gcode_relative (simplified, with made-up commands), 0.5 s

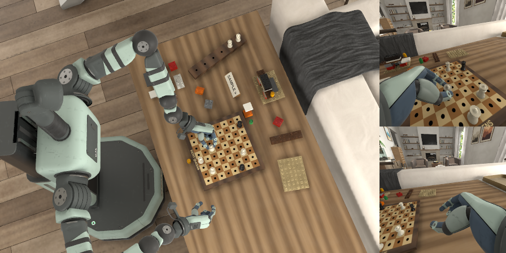R 509 -242 159, 26 72 -65, 94 -34 1, 18, tips 13 18 104, 13 61 105, 5 36 62, -8 33 55. L 537 5 70, 18 -64 -74, -96 -27 0, 5, tips 13 -28 104, 13 -52 106, 5 -38 52, -9 -36 47. Base. Camera 595 -526 1868, -7 32 -94, 99 -5 -9

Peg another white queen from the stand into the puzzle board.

T1 G91 G1 X0.0 Y0.0 Z0.0 A0.0 B0.0 C0.0 S17.9
T2 G91 G1 X0.2 Y-0.2 Z-6.7 A0.0 B0.0 C0.0 S0.0
